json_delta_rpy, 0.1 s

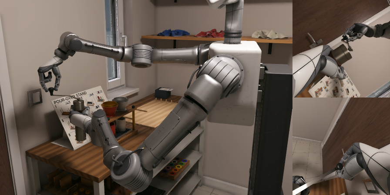R 831 66 1260, -1 -2 -100, 77 64 -2, 13, tips 15 29 134, 17 68 136, 7 48 72, -11 45 63. L 716 1 1163, 34 -92 17, -93 -36 -10, 0, tips 19 -44 120, 22 -46 100, 6 -37 95, -10 -34 87. Base. Camera 35 1105 1564, 30 -91 -27, -95 -31 -1

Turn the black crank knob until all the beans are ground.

{"right": {"grip": 0.18, "index": {"index_x": -0.5, "index_y": 1.1, "index_z": -0.5}}, "left": {"middle": {"middle_x": 0.0, "middle_y": -1.0, "middle_z": -0.5}}}
